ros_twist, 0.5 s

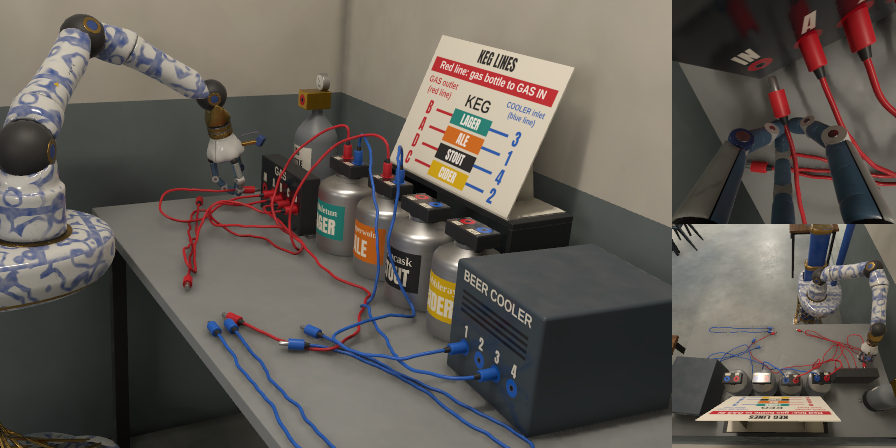R 593 248 823, 28 4 -96, -78 -58 -25, 3, tips 0 -7 148, 12 7 147, -8 2 146. Base. Camera -202 -1684 1478, 46 82 -33, 88 -47 6

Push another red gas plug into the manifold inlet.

twist: {linear: {x: 0.017, y: -0.003, z: 0.001}, angular: {x: 0.00, y: -0.03, z: 0.19}}
gripper: {position: 0.000}
thumb: {thumb_x: 0.000, thumb_y: -0.005, thumb_z: 0.004}
index: {index_x: 0.006, index_y: 0.004, index_z: 0.004}
middle: {middle_x: -0.005, middle_y: 0.004, middle_z: 0.004}
cmd_vel: {linear: {x: 0.000, y: 0.000}, angular: {z: 0.000}}
